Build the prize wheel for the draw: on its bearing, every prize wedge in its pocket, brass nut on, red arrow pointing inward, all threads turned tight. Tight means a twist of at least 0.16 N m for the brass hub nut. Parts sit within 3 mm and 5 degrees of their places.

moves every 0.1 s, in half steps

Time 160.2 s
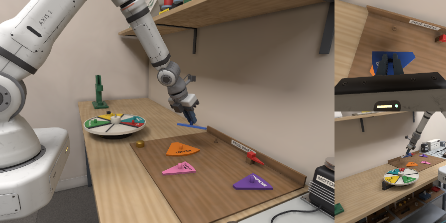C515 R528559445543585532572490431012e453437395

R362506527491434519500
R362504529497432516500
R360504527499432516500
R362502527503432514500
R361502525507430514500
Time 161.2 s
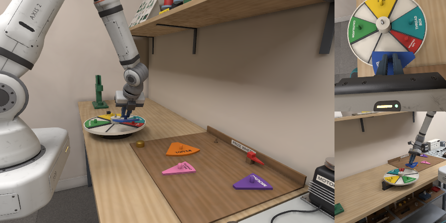C515 R455559459468580551589508544012e439431396

R363502521523442514500
R373510519519448515500
R393520515515456515500
R431530511509470511500
R468534506504486506500
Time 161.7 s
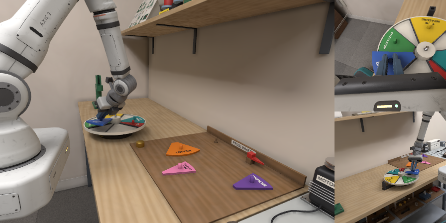C515 R429563464442568544566508575012e439436408

R490524501
hold
hold
hold
R504506502498500502500
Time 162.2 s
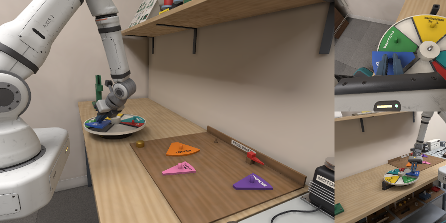C515 R428566463441568544565508575012e441438411

R506512504
R506514504
R504514502
R502510504
R505506508
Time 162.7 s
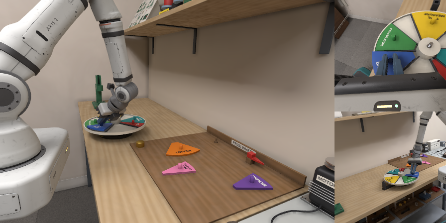C515 R430569465441568543565509575012e443441413

R505502508502500498500
R502502506
R500504502506500498500
R500506500508500495500
R500506496510500495500
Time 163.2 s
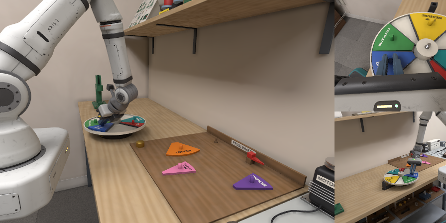C515 R430570465443567546565504576012e444442414

R498506496508500495500
hold
hold
hold
R500500500500500500514
hold
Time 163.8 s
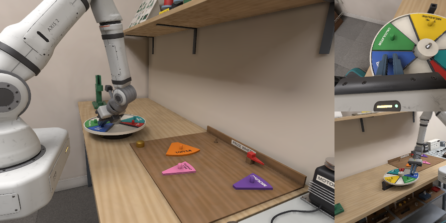C515 R430571465444567548566500576012e444442414

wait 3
R500500500
hold
hold
R502480498
R512460493498504498504
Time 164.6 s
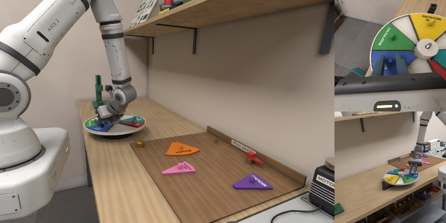C515 R430570465444567548565501576026e444441413

R544458475490520495500
R577470455479538491500
R600488441471550490500
R610500437467558490500
R616508434467562490500
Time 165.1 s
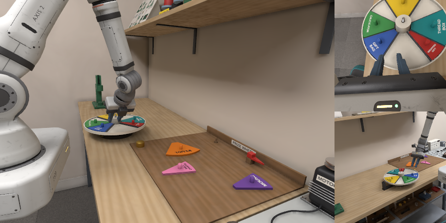C515 R450563453466580550587507548030e440432397

R618512432467566490500
R618514430469568490500
R618512430471570488500
R620510430475572486500
R620510430481574483500
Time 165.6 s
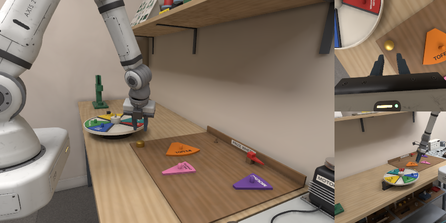C515 R481566435502593537599503486030e442429388

R618510430485574481500
R614508430489572481500
R596506441493560482500
R575504455497546484500
R564502462499540486500
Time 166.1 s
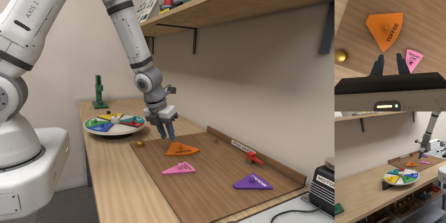C515 R508568418533592520575487435030e447431386

R565504458501542484500
R587504446505550480500
R606504437510558473500
R616506430514562469500
R615506428516560469500
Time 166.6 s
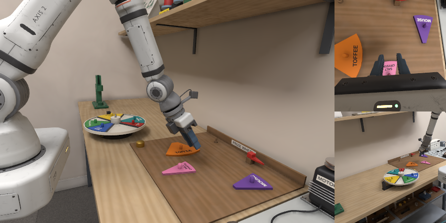C515 R532569403556583504534482408030e457437385

R613506428518554467500
R610508431520548467500
R600510437520542471500
R585510446516534475500
R561506460513524479500
